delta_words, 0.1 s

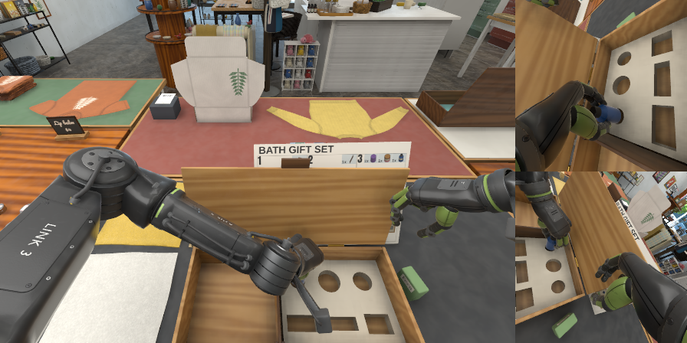R 308 407 276, -1 100 1, -70 -1 71, 30, tips 15 24 124, 24 70 126, 6 69 125, -10 40 66, -21 39 59. L 97 557 249, -10 98 14, -79 0 -61, 28, tips 15 -25 124, 24 -69 125, 6 -67 125, -10 -43 56, -22 -42 51. Base. Head 0 43. Camera 639, 0 68 73, 100 0 0

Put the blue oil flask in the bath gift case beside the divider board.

R right 0 open 1t500499500i500500500m500500500r500500500l500501499 L close 15t502476492i497514496m499511496r500500500l501500501 B500500500
